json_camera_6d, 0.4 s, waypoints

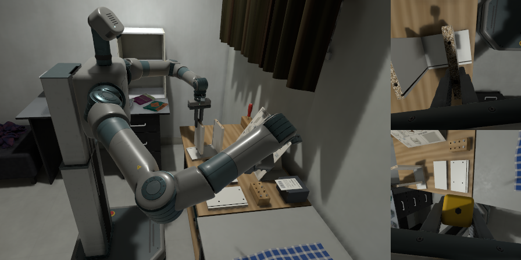R 183 120 851, -11 46 88, -3 88 -47, 42. L 17 -31 1486, -4 87 50, -95 12 -29, 16. Base. Camera 909, 4 -87 -50
{"right": {"position": [0.183, 0.120, 0.851], "rotation": [0.993, 0.084, 0.084, -0.035, 0.882, -0.469], "gripper": 0.042}, "left": {"position": [0.017, -0.031, 1.486], "rotation": [0.314, 0.485, -0.816, -0.948, 0.120, -0.294], "gripper": 0.016}, "base": [0.000, 0.000, 0.000]}

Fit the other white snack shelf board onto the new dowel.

{"right": {"position": [0.183, 0.119, 0.851], "rotation": [0.993, 0.084, 0.084, -0.035, 0.883, -0.469], "gripper": 0.032}, "left": {"position": [0.017, -0.027, 1.490], "rotation": [0.315, 0.480, -0.819, -0.948, 0.123, -0.292], "gripper": 0.000}, "base": [0.000, 0.000, 0.000]}
